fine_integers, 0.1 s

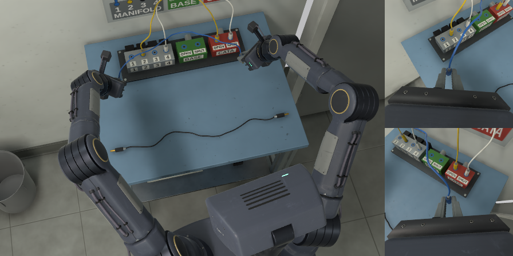R 656 -178 116, 44 34 -83, 62 -78 0, 13. L 646 236 117, 45 -34 -83, -60 -80 0, 13. Base. Camera -170 176 1543, 39 -9 -92, -21 -98 0
65552,-17773,11562,-26808,-9352,-8173,1303,64630,23633,11659,26915,-9057,8257,1348,0,0,0

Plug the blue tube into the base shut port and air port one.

69474,-13598,12088,-26158,-7856,-10464,0,68854,21910,12152,26229,-7639,10605,0,-5,12,5
